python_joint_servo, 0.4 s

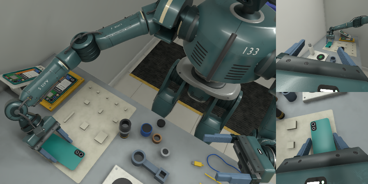R joints 66 40 -73 36 -60 85 -106, 558 -321 22, -4 67 -74, 100 6 0, 72. L joints 9 12 8 137 -104 74 -50, 402 103 277, 49 -87 -7, -83 -44 -36, 110. Torso joints 379. Base. Camera 681 -13 773, -54 -24 -81, -53 84 11
right.servo_j([1.148, 0.704, -1.279, 0.635, -1.039, 1.482, -1.847])
right.gripper.move(0.072)
left.servo_j([0.151, 0.212, 0.136, 2.383, -1.806, 1.295, -0.866])
left.gripper.move(0.110)
torso.move(0.379)
base.move(0.000, 0.000, 0.000)

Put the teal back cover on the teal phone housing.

right.servo_j([1.097, 0.918, -1.250, 0.956, -1.011, 1.338, -1.637])
right.gripper.move(0.069)
